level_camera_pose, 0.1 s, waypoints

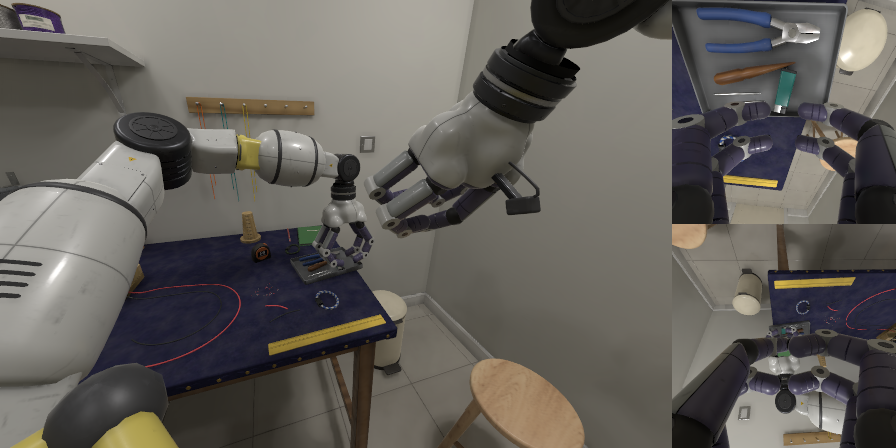R 141 164 416, -21 83 52, -95 -4 -32, 0, tips 0 0 234, 29 18 173, -29 18 173, -29 -18 173. L 31 435 744, 3 100 -4, 89 0 47, 39, tips 29 32 211, 29 -32 211, -29 -31 210, -29 31 211. Camera 486, 0 36 93, 100 0 0
R535541354479583552405496468000t500500500i500500500m500500500r500500500 L508609436503600496589500547039t500500500i500500500m500500500r500500500

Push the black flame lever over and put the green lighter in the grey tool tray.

R535541354479583552405496469000i500501501 L505598434502600495589501547036i500501500r500501500
